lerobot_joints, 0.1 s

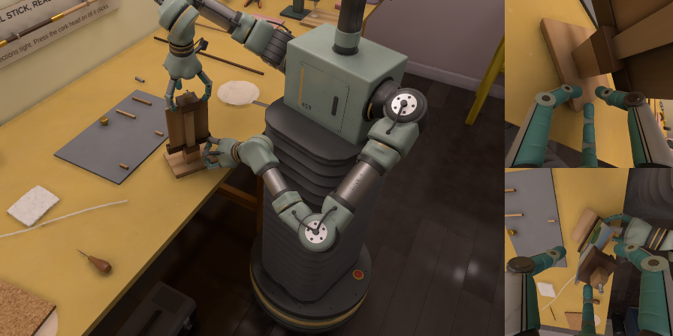R joints 134 49 -107 119 -102 124 127, 367 -261 277, -3 -14 -99, 25 96 -14, 84, tips 0 -47 147, 45 24 147, -46 24 147. L joints 55 6 -83 118 -159 66 6, 319 -239 39, 8 -82 -57, 5 -57 82, 24, tips 0 20 147, 17 -10 147, -17 -10 147. Torso joints 386. Base. Camera 862 524 921, -48 -51 -71, -72 69 0
{"right_j1.pos": 134.0, "right_j2.pos": 48.5, "right_j3.pos": -106.8, "right_j4.pos": 118.6, "right_j5.pos": -102.2, "right_j6.pos": 124.2, "right_j7.pos": 127.3, "right_grip.pos": 59, "right_thumb_x.pos": 0.0, "right_thumb_y.pos": -46.7, "right_thumb_z.pos": 146.5, "right_index_x.pos": 45.3, "right_index_y.pos": 23.8, "right_index_z.pos": 147.3, "right_middle_x.pos": -45.7, "right_middle_y.pos": 24.4, "right_middle_z.pos": 147.4, "left_j1.pos": 55.3, "left_j2.pos": 5.5, "left_j3.pos": -82.9, "left_j4.pos": 117.8, "left_j5.pos": -158.6, "left_j6.pos": 65.6, "left_j7.pos": 5.5, "left_grip.pos": 17, "left_thumb_x.pos": 0.0, "left_thumb_y.pos": 19.7, "left_thumb_z.pos": 146.7, "left_index_x.pos": 17.4, "left_index_y.pos": -9.9, "left_index_z.pos": 146.6, "left_middle_x.pos": -17.0, "left_middle_y.pos": -9.8, "left_middle_z.pos": 146.8, "t1.pos": 386.1, "forward.pos": 0.0, "left.pos": 0.0, "turn_left.pos": 0.0}

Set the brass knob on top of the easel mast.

{"right_j1.pos": 134.0, "right_j2.pos": 48.5, "right_j3.pos": -106.8, "right_j4.pos": 118.6, "right_j5.pos": -102.2, "right_j6.pos": 124.2, "right_j7.pos": 127.2, "right_grip.pos": 57, "right_thumb_x.pos": 0.0, "right_thumb_y.pos": -46.2, "right_thumb_z.pos": 146.8, "right_index_x.pos": 42.9, "right_index_y.pos": 23.7, "right_index_z.pos": 146.7, "right_middle_x.pos": -42.2, "right_middle_y.pos": 23.7, "right_middle_z.pos": 147.1, "left_j1.pos": 55.1, "left_j2.pos": 5.5, "left_j3.pos": -83.0, "left_j4.pos": 117.5, "left_j5.pos": -158.5, "left_j6.pos": 65.4, "left_j7.pos": 5.4, "left_grip.pos": 20, "left_thumb_x.pos": 0.0, "left_thumb_y.pos": 19.5, "left_thumb_z.pos": 146.9, "left_index_x.pos": 19.2, "left_index_y.pos": -13.9, "left_index_z.pos": 148.6, "left_middle_x.pos": -18.3, "left_middle_y.pos": -14.9, "left_middle_z.pos": 148.5, "t1.pos": 386.0, "forward.pos": 0.0, "left.pos": 0.1, "turn_left.pos": 0.0}
